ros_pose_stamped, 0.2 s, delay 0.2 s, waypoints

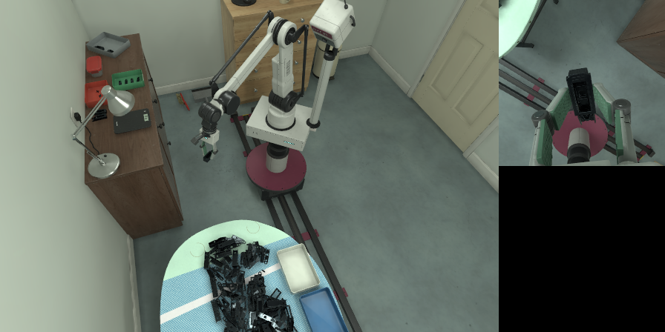R 597 -205 998, 17 -6 -98, -14 -99 3, 30. Base. Camera 1369 307 2151, -55 -21 -81, -36 93 0
pose: {position: {x: 0.5968, y: -0.2048, z: 0.9977}, orientation: {x: 0.994, y: -0.067, z: 0.088, w: 0.023}}
gripper: {position: 0.0300}
base: {forward: 0.0000, left: 0.0000, turn_left: 0.000}

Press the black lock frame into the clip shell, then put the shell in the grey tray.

pose: {position: {x: 0.5975, y: -0.2051, z: 0.9971}, orientation: {x: 0.994, y: -0.065, z: 0.083, w: 0.023}}
gripper: {position: 0.0000}
base: {forward: -0.1028, left: -0.0821, turn_left: -0.183}
